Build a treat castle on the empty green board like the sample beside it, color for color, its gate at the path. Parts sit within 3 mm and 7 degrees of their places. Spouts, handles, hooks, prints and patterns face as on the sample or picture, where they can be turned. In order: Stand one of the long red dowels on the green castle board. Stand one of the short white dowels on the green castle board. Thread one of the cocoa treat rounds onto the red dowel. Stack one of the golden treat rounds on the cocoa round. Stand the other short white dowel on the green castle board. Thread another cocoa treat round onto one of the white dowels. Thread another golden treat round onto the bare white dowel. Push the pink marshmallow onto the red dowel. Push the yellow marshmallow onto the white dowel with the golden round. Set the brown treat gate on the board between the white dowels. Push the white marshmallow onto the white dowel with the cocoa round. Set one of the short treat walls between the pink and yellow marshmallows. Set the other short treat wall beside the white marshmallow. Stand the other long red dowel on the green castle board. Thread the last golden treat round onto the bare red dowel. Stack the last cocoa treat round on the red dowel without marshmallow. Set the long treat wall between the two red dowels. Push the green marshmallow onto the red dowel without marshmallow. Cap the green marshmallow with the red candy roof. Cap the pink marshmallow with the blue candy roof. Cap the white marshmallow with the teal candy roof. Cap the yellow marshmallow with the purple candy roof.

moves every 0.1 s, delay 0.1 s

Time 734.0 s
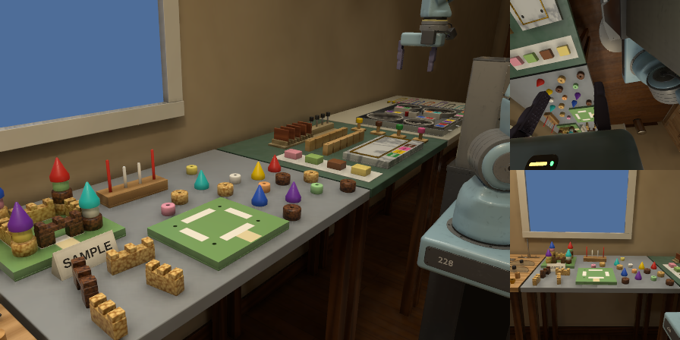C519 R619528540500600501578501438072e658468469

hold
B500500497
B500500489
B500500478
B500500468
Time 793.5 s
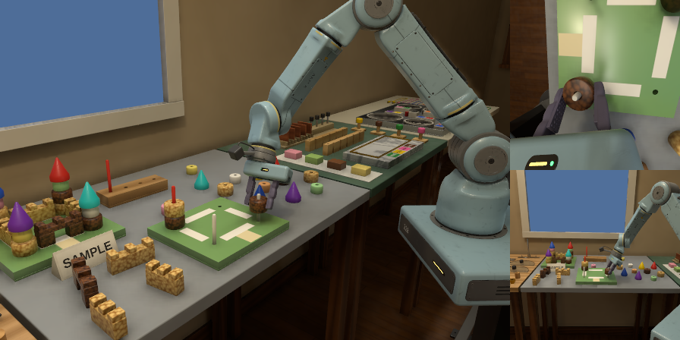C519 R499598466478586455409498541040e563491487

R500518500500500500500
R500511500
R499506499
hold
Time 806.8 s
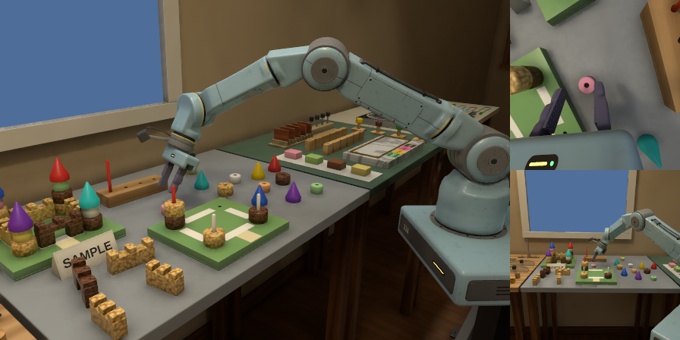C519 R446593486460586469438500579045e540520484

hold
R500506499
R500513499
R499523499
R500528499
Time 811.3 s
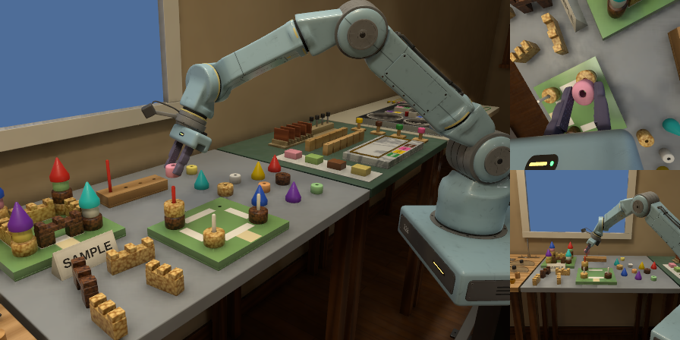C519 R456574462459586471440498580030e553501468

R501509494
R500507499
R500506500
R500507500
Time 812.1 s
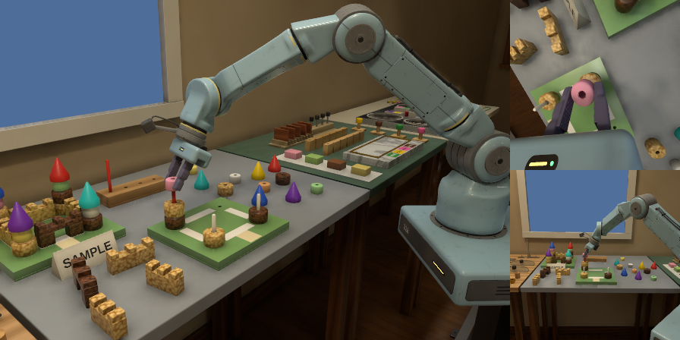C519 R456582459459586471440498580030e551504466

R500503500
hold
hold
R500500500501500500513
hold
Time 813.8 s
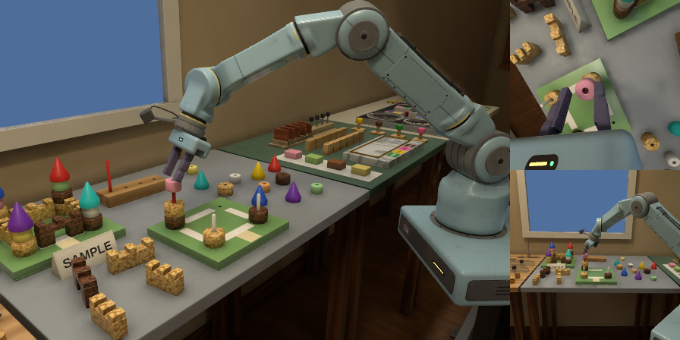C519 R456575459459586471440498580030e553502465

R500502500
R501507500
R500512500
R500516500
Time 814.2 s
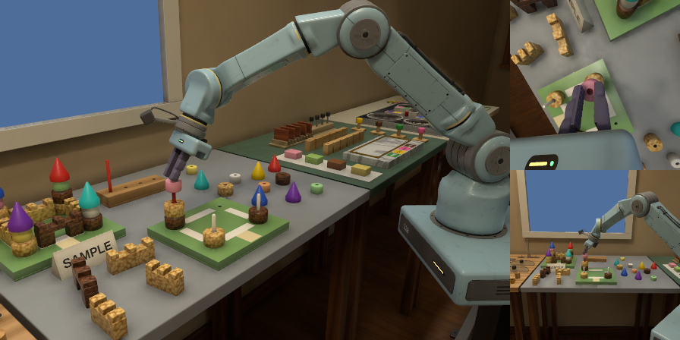C519 R457577458458586471440497580016e553502466

R500518500
R500516500
R500513499
hold
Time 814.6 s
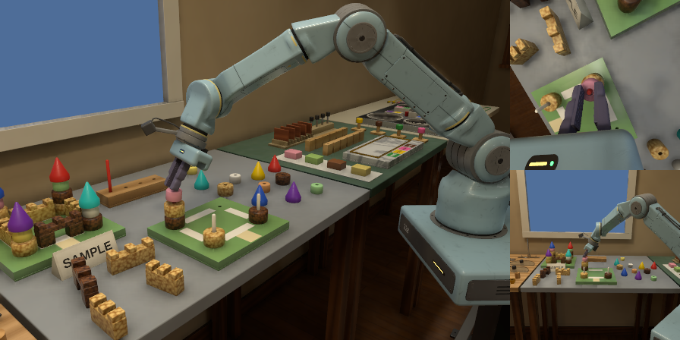C519 R456582458458586471440498580016e551503466

hold
hold
hold
R501496500
R500489501
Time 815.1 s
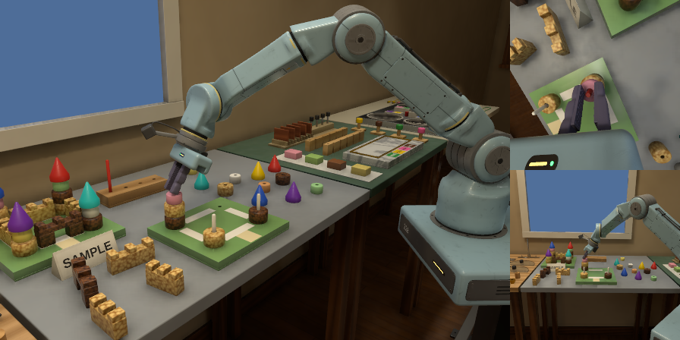C519 R456583457458586471440498580016e551504466

R500483505500501500500
R499483513500502500529
R498488527499503501500
R498495540499505501500
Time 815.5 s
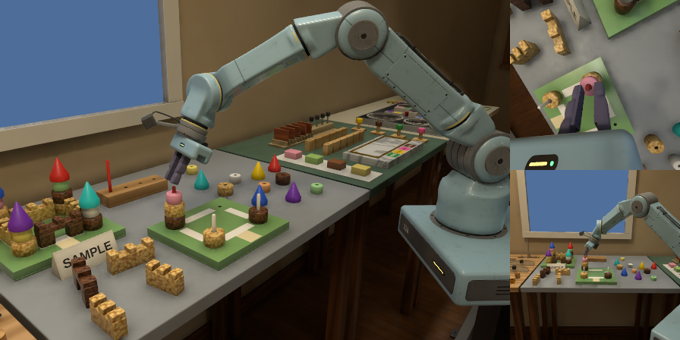C519 R456577460458586472441498581016e553502467

R498503549499506501500
R498507552499506501500
R497509554499507501500
R497508554499508502500
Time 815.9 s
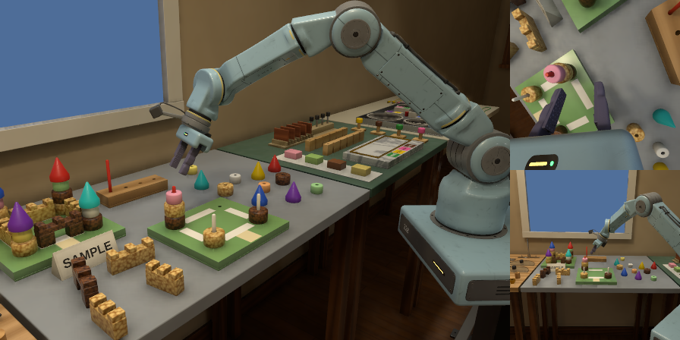C519 R456578480455585474448498585045e552502476

R497509554499509502500
R497510555499510502500
R497509554499510502500
R498509554499511502500
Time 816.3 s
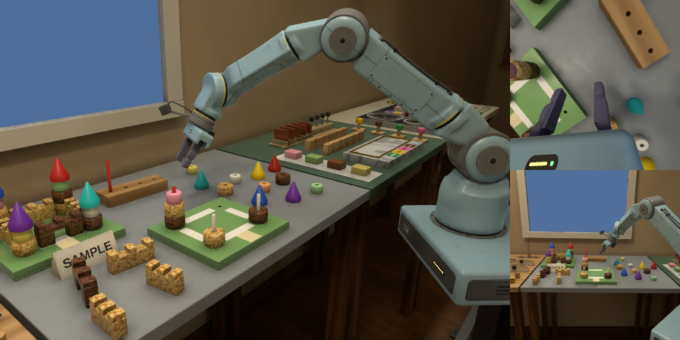C519 R454581504449583479460498592045e550505488

R497509554499512503500
R497509554499512503500
R497509554499513503500
R497509555499514503500
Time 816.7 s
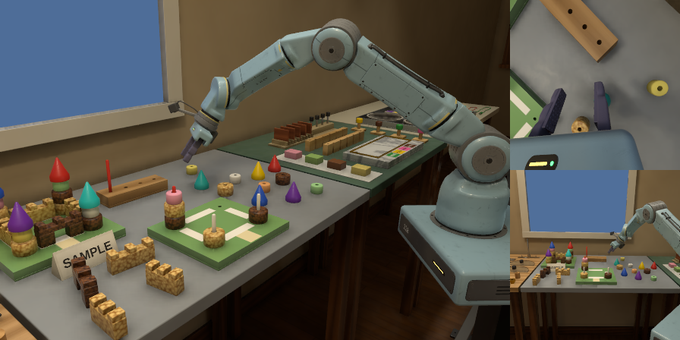C519 R453585527443581487476499597045e548511499

R497509555499514504500
R498509553499514504500
R499509546500512503500
R498509534500509502500
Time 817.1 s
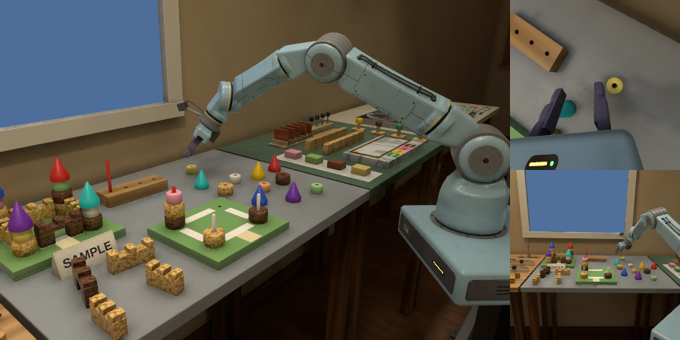C519 R452590554437578499499500600045e546521511

R499507520500506502500
R500506510500503501500
R500502503
hold
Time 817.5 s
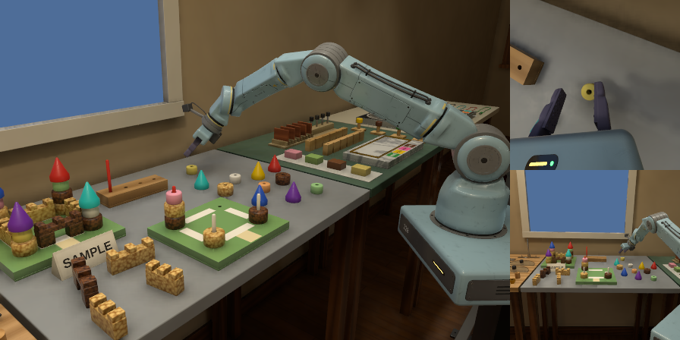C519 R452592562436577504507501600045e545524513

R500500500
hold
hold
R501506500
R502514500
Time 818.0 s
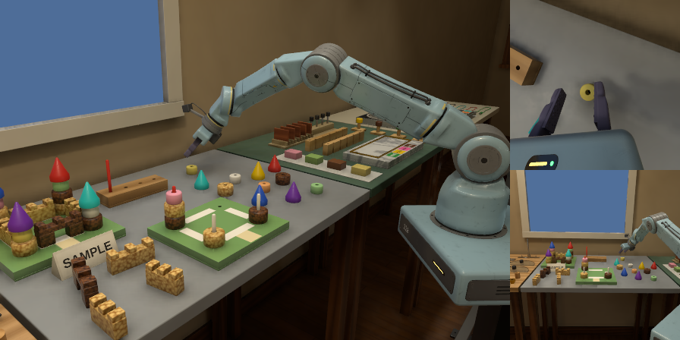C519 R452593562436576504507500600045e545525513

R502524499
R502529498
R502525498
R501517498500501500486
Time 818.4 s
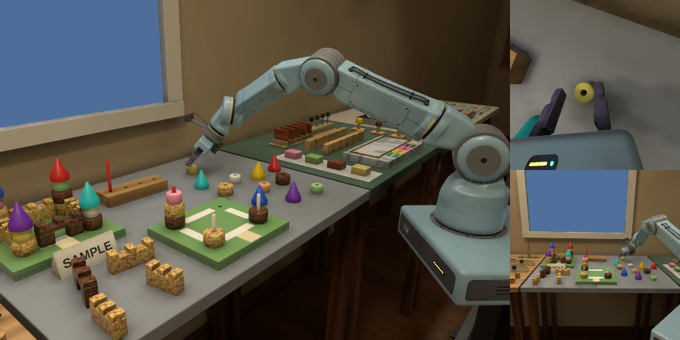C519 R452602561436577504507500600045e544528515

R500507498
hold
hold
R500500500
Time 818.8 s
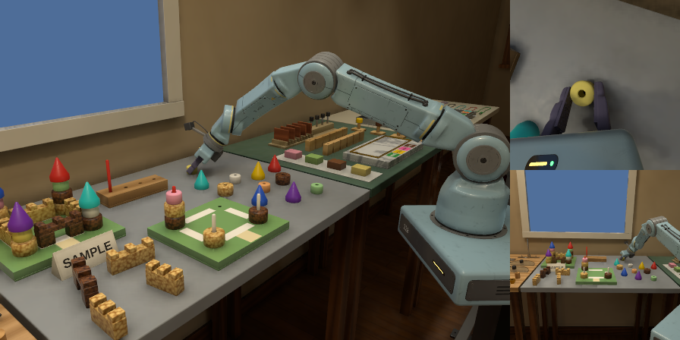C519 R453606561436577505507500600032e544529515

hold
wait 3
R500494500
R500486499500499500500
R501476494500498500500
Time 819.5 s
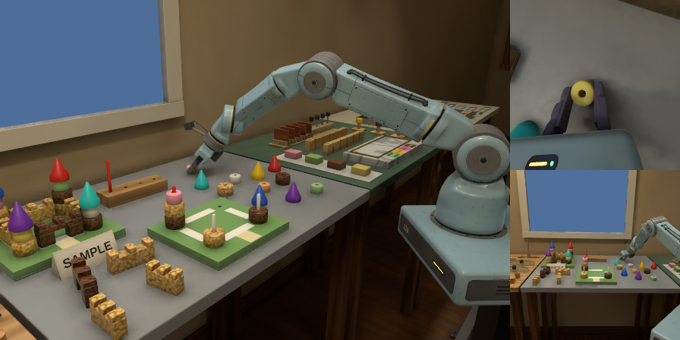C519 R453606561436577505507500600032e544529515

R503471487500495500500
R506473474501491500500
R508478462501486500500
R510485452500483500500
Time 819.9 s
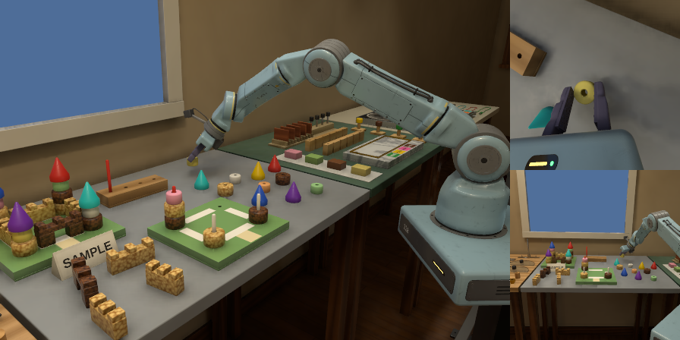C519 R454595555436576500500500600032e547520512

R512490449500482500500e515475494
R512493447500482500500e514478494
R513493446500482500500
R513494446500482500500
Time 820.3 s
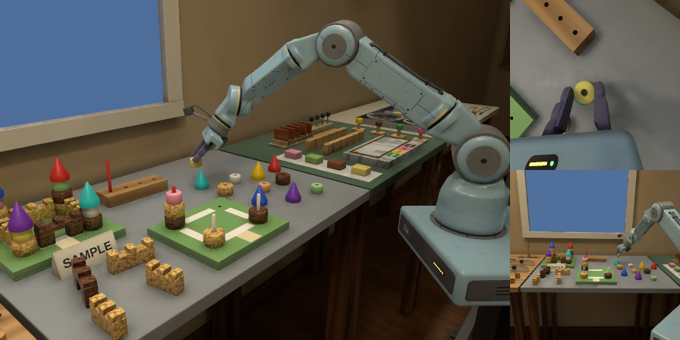C519 R459589533437576484474499597032e553509508

R513494445500483499500
R513493445500484499500
R513493446500485500500
R513493447500486500500
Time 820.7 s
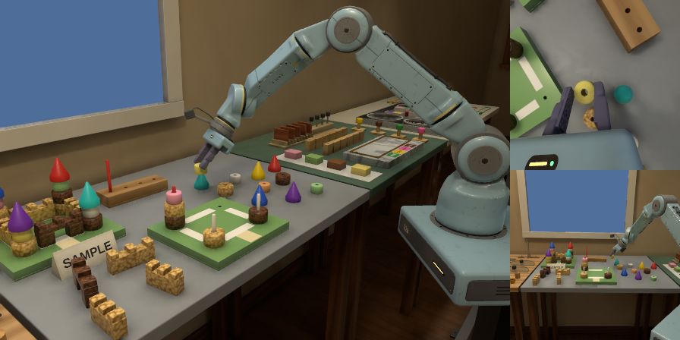C519 R465586507444577468448498586031e558500501

R513494447500487500500
R513494447500488500500
R513493448500488500500
R513493448500489500500
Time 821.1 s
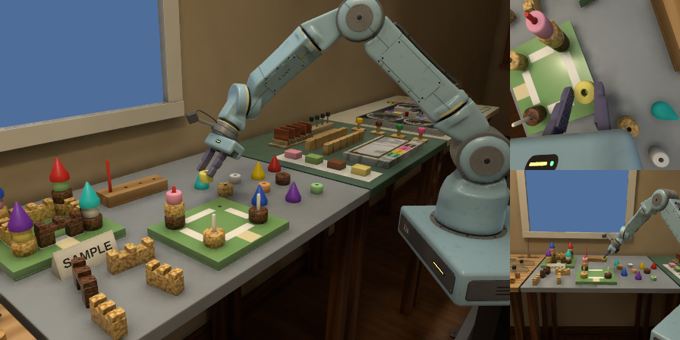C519 R470584486450577459435498576032e560496495

R513493448500490500500
R513494448500491500500
R513494449500492500500
R511496457500493500500
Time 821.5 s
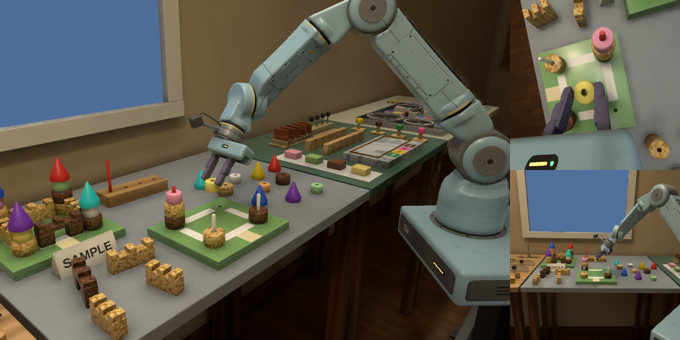C519 R476581463457577452424498565032e562492487

R508499467500495500500
R505502480500497500500
R503502489500498500500e499501500
R501502496
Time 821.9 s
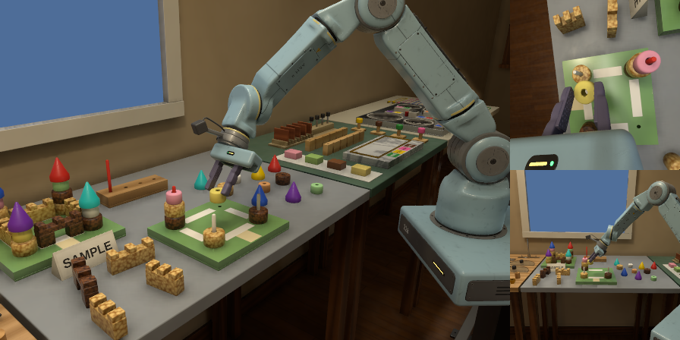C519 R479580448461577449419497558032e563490481

hold
hold
hold
hold
R499500495
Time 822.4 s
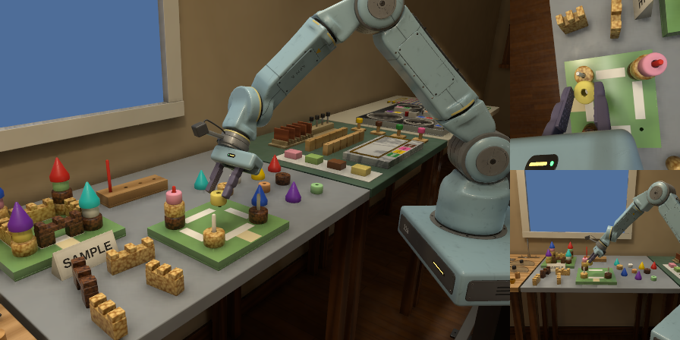C519 R480581447461577449418498558032e563491481

R498500488
R497501481499500500500
R496502479
R497503485
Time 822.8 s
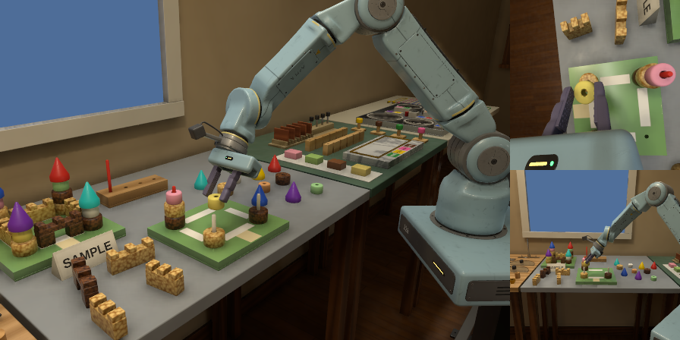C519 R479581441461576448418498558032e562491479

R499503492
R500504498
R500505499
R500507500
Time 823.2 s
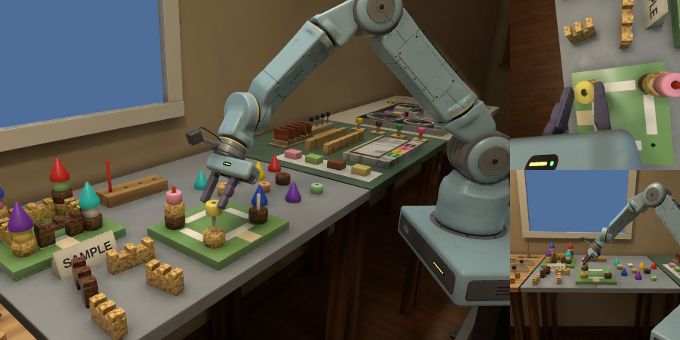C519 R478583438461576448419498558032e561493477

R500508500
R500509501
R500509501
R500506500
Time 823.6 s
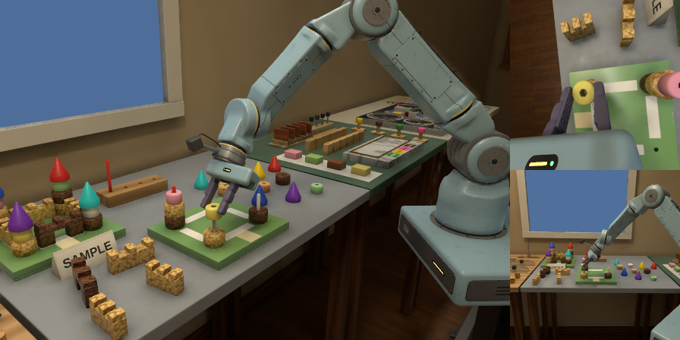C519 R478586438461576448418498558032e559495478

hold
hold
R500500500
R499499501500500500511
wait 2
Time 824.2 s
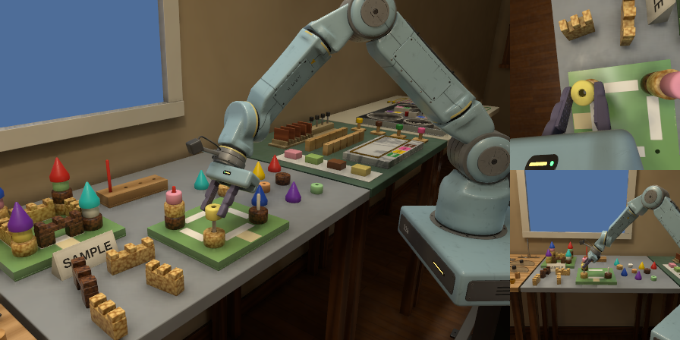C519 R478587438461576448418498558032e559495478

hold
hold
R498499501
R497498502
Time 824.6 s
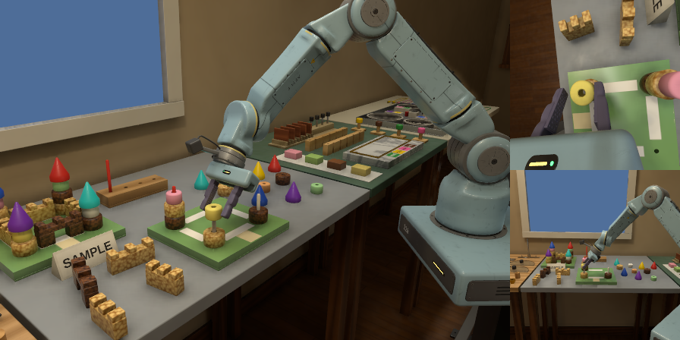C519 R477586439461576448418498558043e559495478

R498494501
R500490500
R501489499
R503491498500500500473
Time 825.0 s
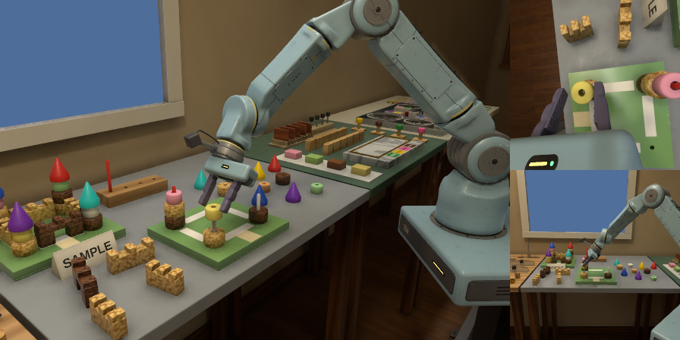C519 R477583439461576448418498558043e560494478

R505495496
R507498495
hold
R502502499
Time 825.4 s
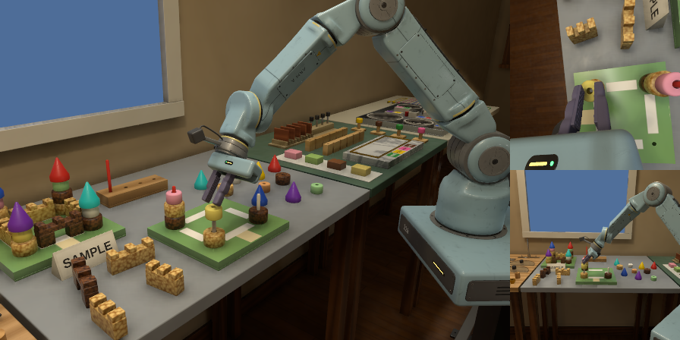C519 R479581437461576448418498558016e562492477

R500507500
R500511500
R500515501
R500518501
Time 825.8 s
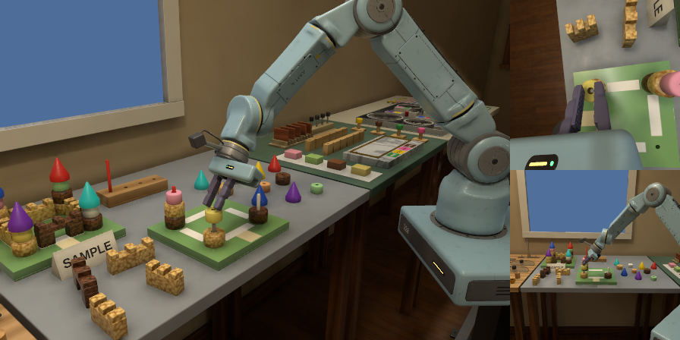C519 R479585437461576448418498558016e560493478

R500517500
R500514500
R500508500
hold
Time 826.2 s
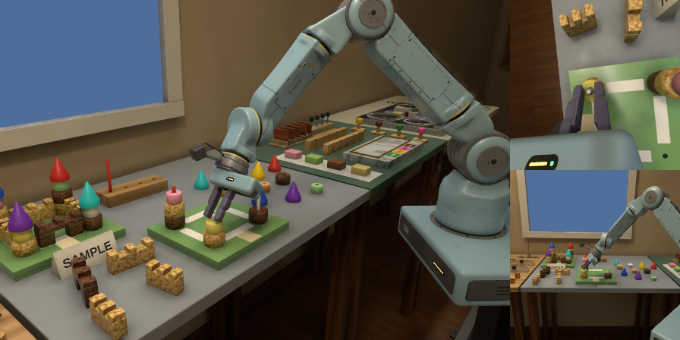C519 R479590438461576448419498558016e558496479

hold
hold
R499497500
R499490499
R497484497500501500500
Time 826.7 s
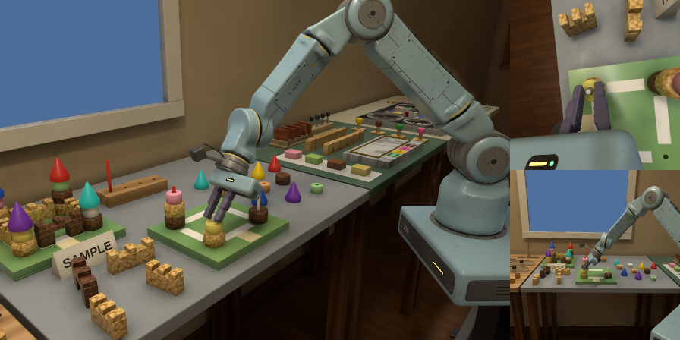C519 R479590438461576448419498558016e558496479

R492482495499502501506
R482487489497506502500
R472494482496510502500
R463500477496512503500
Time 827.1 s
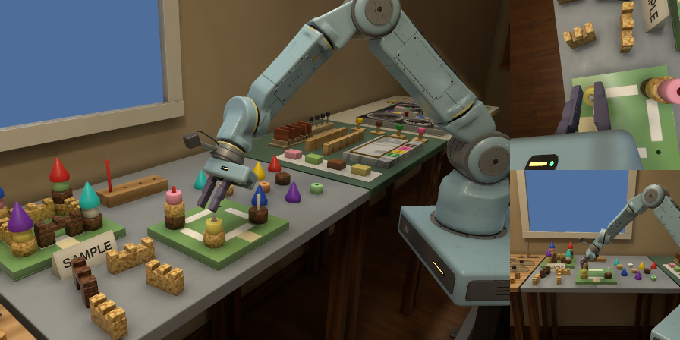C519 R474583434457574448422499563022e558496474

R459504473495513504500
R457507472495513504500
R457508473496511504500
R457508473497508504500
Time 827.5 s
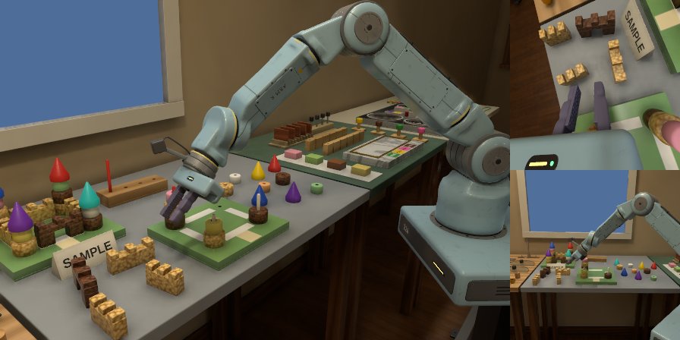C519 R458584424445569452434500575022e552503467

R457509473498506503500
R459509474499504502500
R462509475499502501500
R467509479
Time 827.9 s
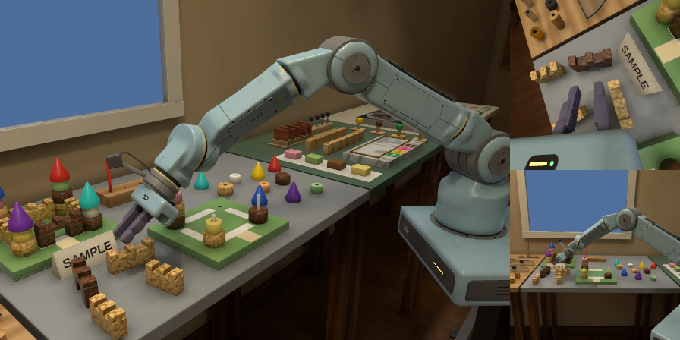C519 R440588412439565455441500581022e544520451

R473509482500501501500
R483507488
R491507494
R496503498
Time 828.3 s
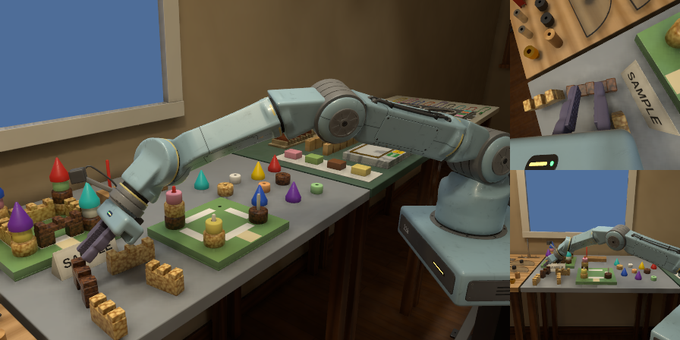C519 R429592404438565456442500581022e538539443

hold
R500500500
hold
hold
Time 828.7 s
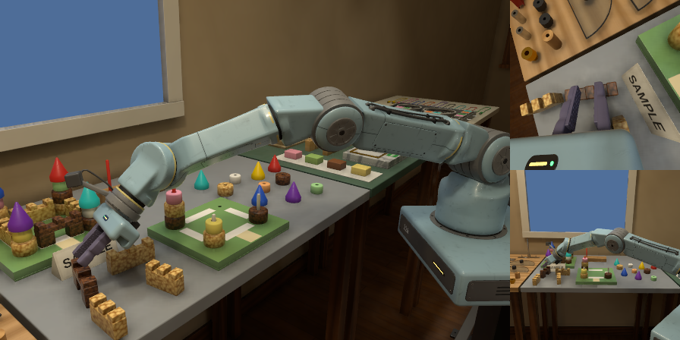C519 R428592403438564456442500581022e538541443

R499503499
R499507499500501500500
R499510498
R500510498
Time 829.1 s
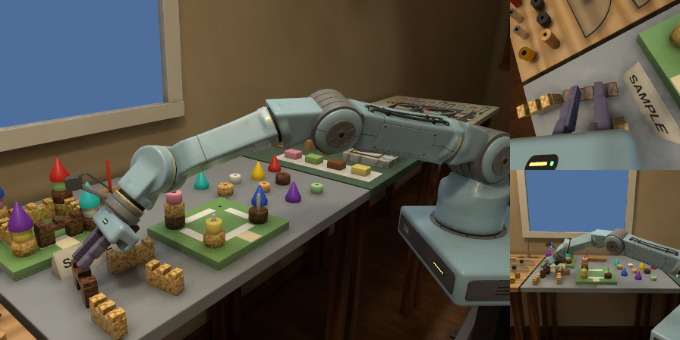C519 R428594403437564456443500582022e538542443

R501509498
R501506499500500500490
hold
R500501499
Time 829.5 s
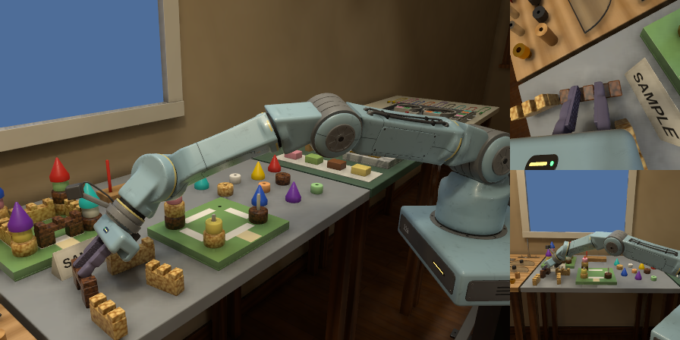C519 R428598402437564456443500582020e537544442

hold
hold
R500500500500500500496
hold
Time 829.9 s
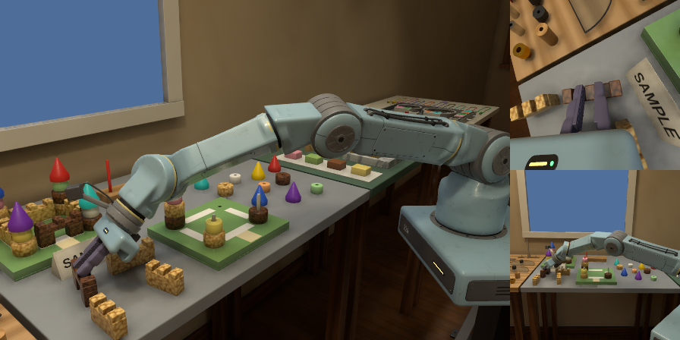C519 R428598402437564456443500582014e537544442

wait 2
R500493500
R501485501500499500500
R506477505500496500500
R512474513500493500500
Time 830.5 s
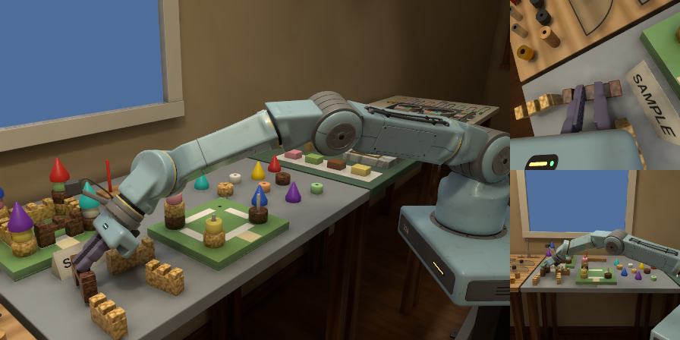C519 R429593402438564455441500581014e538540443

R520472522500488500500
R528475530500483499500
R532478533500481499500
R533480534500480500500
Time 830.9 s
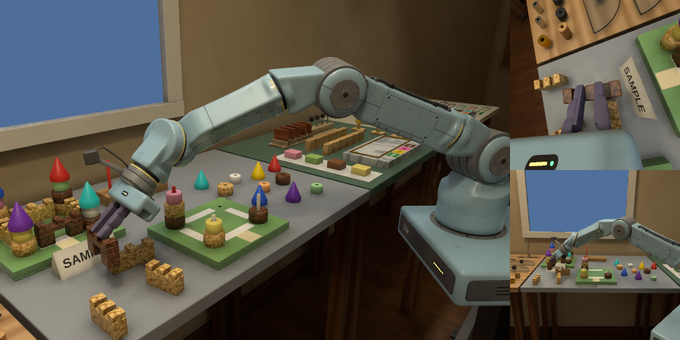C519 R438582413448564444427499568014e542521458

R533482534500480500500
R532482535500480499500
R532482535500480499500
R532482536500480500500
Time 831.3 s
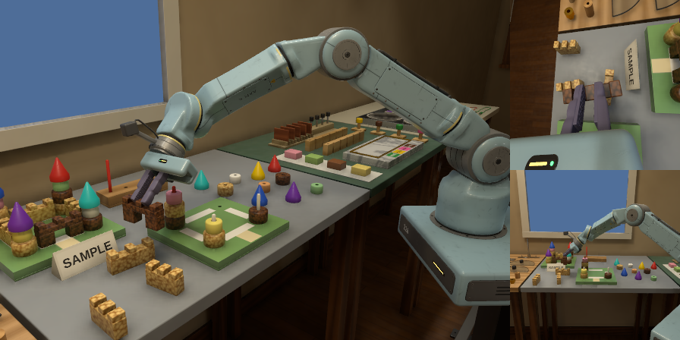C519 R452574428466565432410499544014e546510473

R532482537500480500500
R533482537500480500500
R532484536500481500500
R531488535501481499500
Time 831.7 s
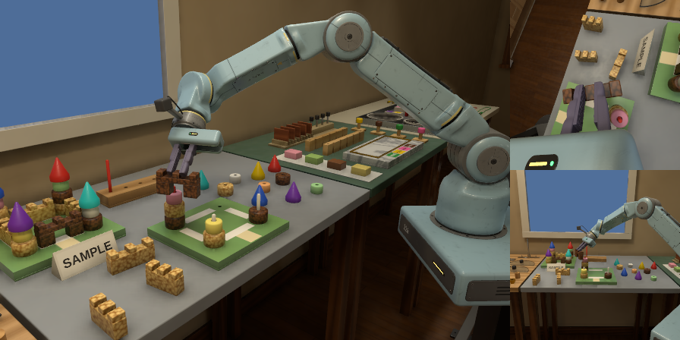C519 R465567442483565425402498520014e550505482

R526500530501484499500
R521514525500487500500
R515531519500490500500
R511543514500493499500
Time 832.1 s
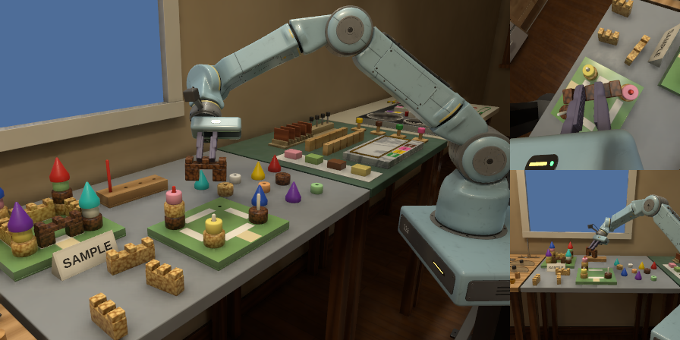C519 R477568456503565424400498495014e551505493

R507543507500496499500
R503536503500498500500
R501523501
R500512501
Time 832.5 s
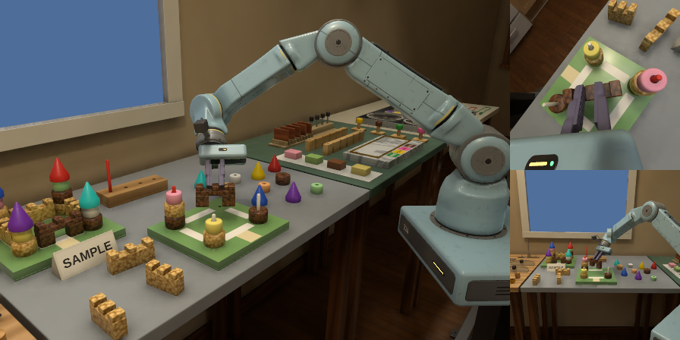C519 R479585458508565424401499489014e547512495

R500504501
R500501500
hold
hold
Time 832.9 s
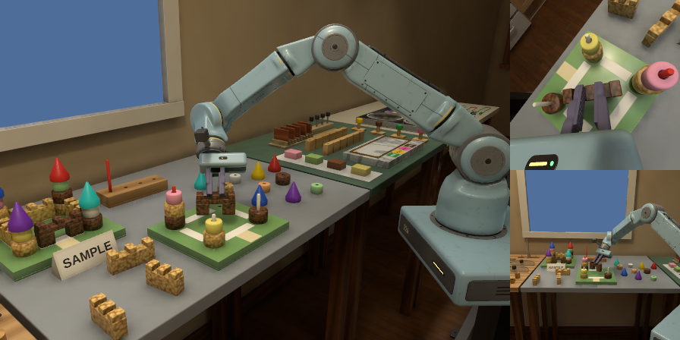C519 R480587459507565424401499489014e546513495

hold
R500504500
R500508500
R500511500500501500500
R501511500
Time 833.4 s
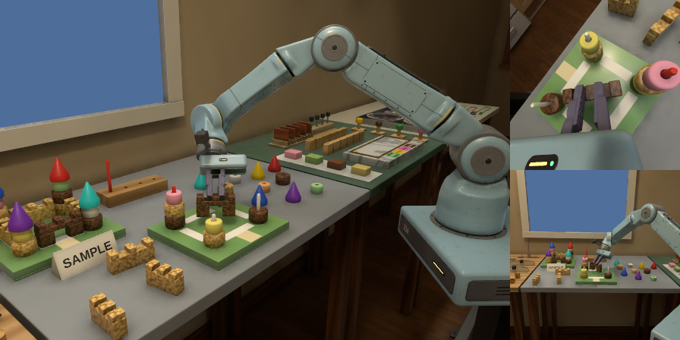C519 R479589459507565424401499489014e546514496

R501508501
R500505501
hold
R500501499
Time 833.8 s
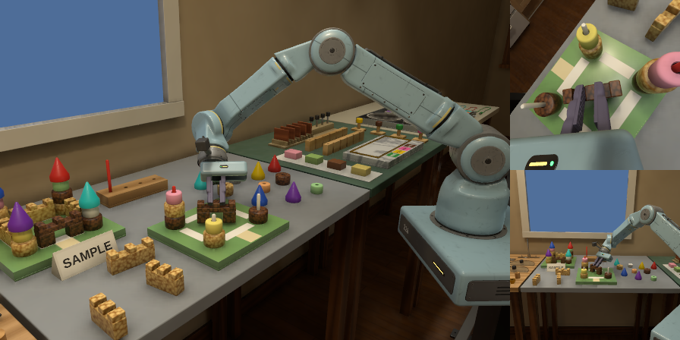C519 R480593459507565424401499490014e545515496

hold
R500500500
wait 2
R500500500499500501510
R500500500499500501508
